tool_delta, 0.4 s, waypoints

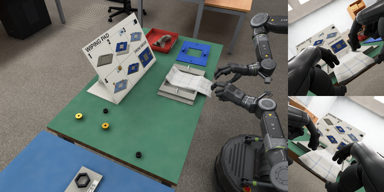R 398 677 791, -67 74 -3, -74 -66 13, 50, tips 15 14 124, 24 79 126, 6 79 125, -10 40 66, -21 39 60. L 363 684 703, -44 72 54, 57 69 -45, 50, tips 15 -15 124, 23 -79 125, 6 -80 125, -10 -40 66, -21 -39 59. Base. Camera 720, 0 71 71, 100 0 0

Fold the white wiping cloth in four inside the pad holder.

R504480546486501496501t500500500i500500500r500500500l500500500 L496514542510501503501t500500500i500500500r500500500l500500500 B500500500
